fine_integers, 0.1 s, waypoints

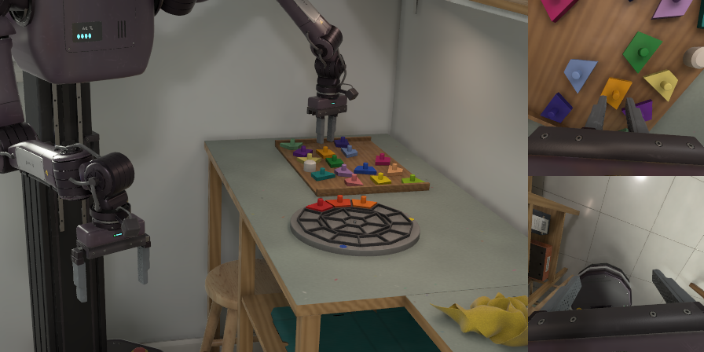R 481 -168 811, 0 0 -100, 0 -100 0, 110. L 65 717 840, 0 0 -100, 1 -100 0, 28. Base. Camera 1632 -748 1465, -74 59 -33, 61 79 3
48063,-16750,81063,31393,-3,-24,11000,6538,71747,83982,31391,143,-55,2846,0,0,0

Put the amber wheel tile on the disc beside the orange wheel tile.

48043,-16720,81097,31401,-3,-8,11000,6538,71747,82482,31394,147,56,2846,-27,37,-10
